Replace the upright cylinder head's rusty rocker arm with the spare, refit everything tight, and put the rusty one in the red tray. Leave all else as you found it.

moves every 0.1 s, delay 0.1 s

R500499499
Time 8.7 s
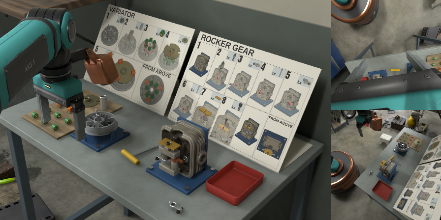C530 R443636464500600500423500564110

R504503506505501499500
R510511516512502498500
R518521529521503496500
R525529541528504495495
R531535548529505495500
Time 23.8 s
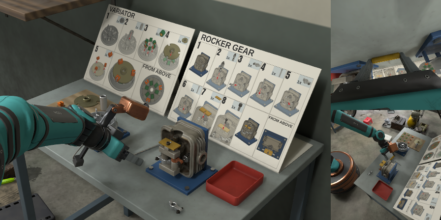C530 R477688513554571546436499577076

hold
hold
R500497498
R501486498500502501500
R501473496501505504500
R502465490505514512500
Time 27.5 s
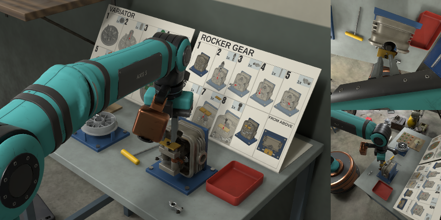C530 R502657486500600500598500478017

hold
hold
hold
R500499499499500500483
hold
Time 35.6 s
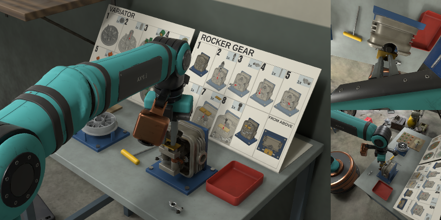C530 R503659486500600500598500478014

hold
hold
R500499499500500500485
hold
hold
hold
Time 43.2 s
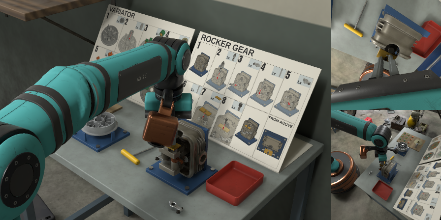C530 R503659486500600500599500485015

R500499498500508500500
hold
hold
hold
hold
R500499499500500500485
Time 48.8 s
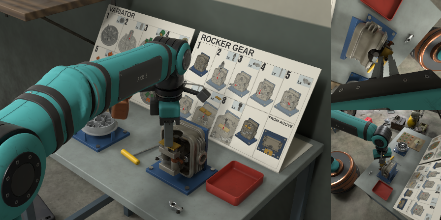C530 R503659486500600499484499401014

R500499498501578500500
R500499498501578499500
R500498498500578499500
R499498499500577500500
R500498499500577500500
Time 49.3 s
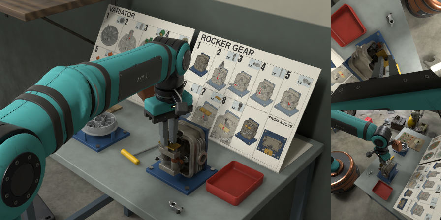C530 R502659486500600499403500475014

R500499499501577500500
R500499499500577499500
R499499499500577499500
R499498499500578499500
R500498499500578499500
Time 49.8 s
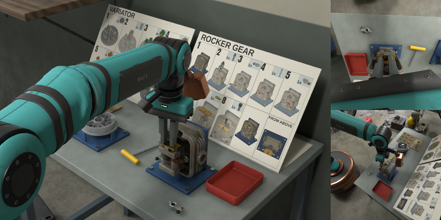C530 R502659486500600500422500563014

R500498499500578500500
R500499499500577500500
R500499499500577500500
R500499499500577500500
R500498499500577500500
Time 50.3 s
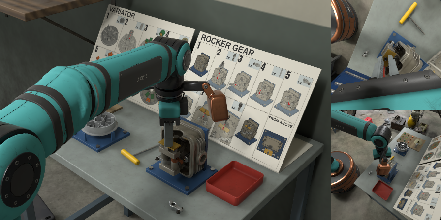C530 R502659486500600500516500599014

R500499499500578500500
R500499499500578500500
R500499499499578500500
R500498499499577500500
R500498499500577500500
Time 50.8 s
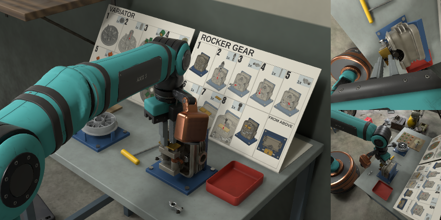C530 R503659486500600500597500525014

R500499499500565500500
R500499499500543500500
hold
hold
hold
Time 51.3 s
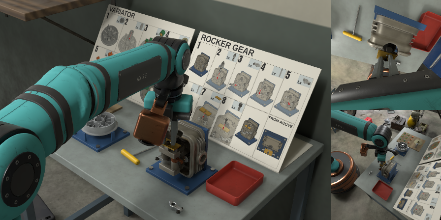C530 R503659486500600500598499478014

hold
hold
R500498498500500500485
hold
hold
hold
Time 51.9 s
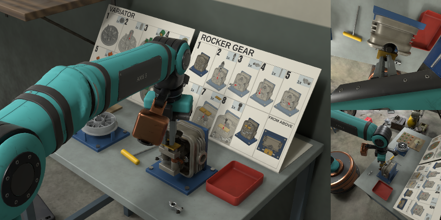C530 R502659486500600500598500478008

R500498498500487500500
R500498499500465500500
R500498499500444500500
R500499498500431500500
R500499498500426500500
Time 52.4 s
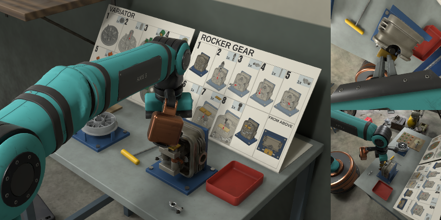C530 R502659486500600500594500534008

R500499498500424500500
R500499499500423500500
R501499499500422500500
R501499499500422500500
R501499499501422500500
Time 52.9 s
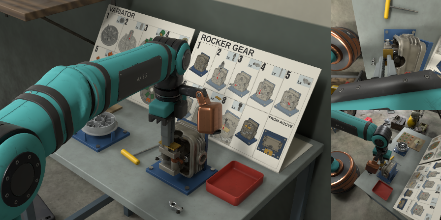C530 R502659486500600499528501596008

R501499499501423500500
R501499499501423500500
R501499499501423500500
R501499500501423500500
R501499500501422500500
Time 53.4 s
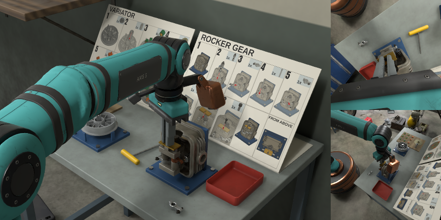C530 R502659486500600499424501565008

R501499500501422500500
R501499500501422501500
R501499500501423501500
R500499500501423501500
R500499500501423501500
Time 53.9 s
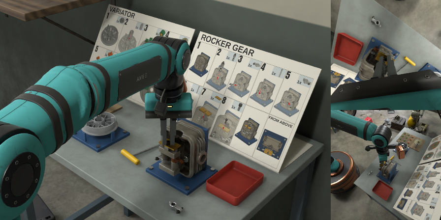C530 R502659486500600499403500476008

R500499500501422500500
R500499500500422500500
R500499500500422500500
R500499500500423500500
R500499500500423501500
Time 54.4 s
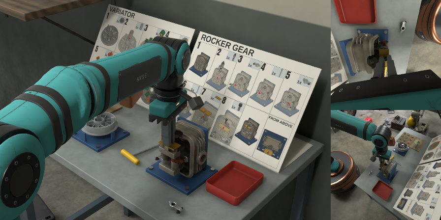C530 R503659486501600500472500404008

R500499499500423501500
R499499499500423500500
R499499499500422500500
R499499499500435500500
R499499499499457500500
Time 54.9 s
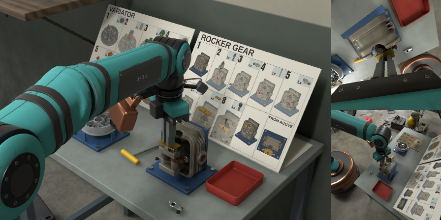C530 R503659486500600500568500426008

hold
hold
hold
hold
hold
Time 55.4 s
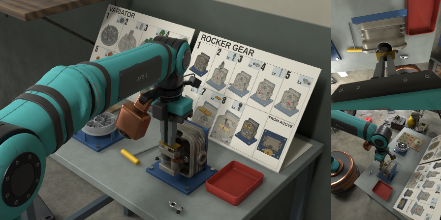C530 R503659486500600500580500440008

R500499499500500500510
R500499499500500500506
hold
R500499499
R500499499500513500500
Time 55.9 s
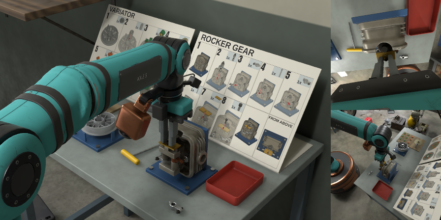C530 R502659486500600500580500441014

R500499499501535500500
R500499499501556500500
R500499498500569500500
R500499498500575500500
R500499499500577500500
